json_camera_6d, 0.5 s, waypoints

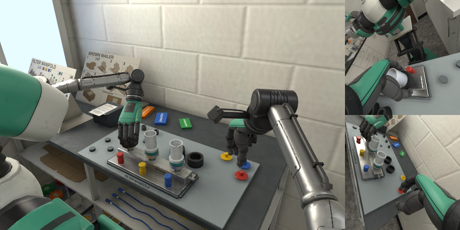R 165 105 621, 3 89 46, -9 -45 89, 34, tips 15 22 124, 24 71 126, 6 72 125, -10 40 66, -22 39 60. L -158 86 880, 4 89 46, 20 -45 87, 51, tips 22 -15 124, 21 -82 125, 3 -80 125, -12 -75 121, -27 -83 109. Base. Camera 564, -2 -89 -45
{"right": {"position": [0.165, 0.105, 0.621], "rotation": [-0.995, 0.068, -0.067, -0.091, -0.451, 0.888], "gripper": 0.034, "thumb": [0.015, 0.022, 0.124], "index": [0.024, 0.071, 0.126], "middle": [0.006, 0.072, 0.125], "ring": [-0.010, 0.040, 0.066], "little": [-0.022, 0.039, 0.060]}, "left": {"position": [-0.158, 0.086, 0.880], "rotation": [-0.979, -0.061, 0.194, 0.200, -0.454, 0.868], "gripper": 0.051, "thumb": [0.022, -0.015, 0.124], "index": [0.021, -0.082, 0.125], "middle": [0.003, -0.080, 0.125], "ring": [-0.012, -0.075, 0.121], "little": [-0.027, -0.083, 0.109]}, "base": [0.000, 0.000, 0.000]}

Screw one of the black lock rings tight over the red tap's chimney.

{"right": {"position": [0.164, 0.105, 0.621], "rotation": [-0.995, 0.068, -0.067, -0.091, -0.452, 0.888], "gripper": 0.035, "thumb": [0.015, 0.020, 0.125], "index": [0.024, 0.074, 0.126], "middle": [0.006, 0.073, 0.125], "ring": [-0.010, 0.040, 0.067], "little": [-0.021, 0.039, 0.060]}, "left": {"position": [-0.158, 0.085, 0.878], "rotation": [-0.909, -0.167, 0.383, 0.417, -0.425, 0.804], "gripper": 0.035, "thumb": [0.006, -0.035, 0.120], "index": [0.021, -0.069, 0.124], "middle": [0.006, -0.071, 0.123], "ring": [-0.012, -0.072, 0.121], "little": [-0.027, -0.081, 0.109]}, "base": [0.000, 0.000, 0.000]}
